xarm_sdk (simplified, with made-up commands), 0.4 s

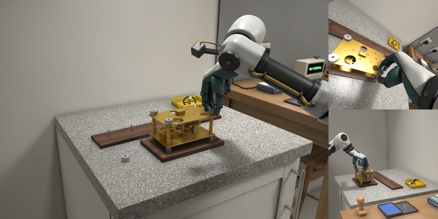R 439 -408 977, -1 0 -100, 71 -71 0, 23, tips 15 27 124, 24 65 125, 6 65 125, -10 42 58, -22 41 53. Base. Camera 200 306 1227, 45 -83 -32, -88 -48 0
arm.set_servo_cartesian([439.1, -407.7, 977.1, -179.7, 0.4, 45.2])
arm.set_gripper_position(204)
arm.move_thumb(14.9, 27.3, 124.3)
arm.move_index(24.4, 65.2, 125.0)
arm.move_middle(5.8, 65.4, 125.1)
arm.move_ring(-9.8, 42.3, 58.5)
arm.move_little(-21.5, 40.9, 52.7)
base.move(0.0, 0.0, 0.0)

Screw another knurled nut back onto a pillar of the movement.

arm.set_servo_cartesian([438.3, -407.2, 977.6, -179.6, 0.1, 95.4])
arm.set_gripper_position(199)
arm.move_thumb(14.9, 27.9, 124.3)
arm.move_index(23.6, 65.0, 125.4)
arm.move_middle(5.8, 65.8, 125.6)
arm.move_ring(-9.8, 40.8, 64.7)
arm.move_little(-21.3, 39.4, 58.6)
base.move(0.0, -0.1, 0.0)
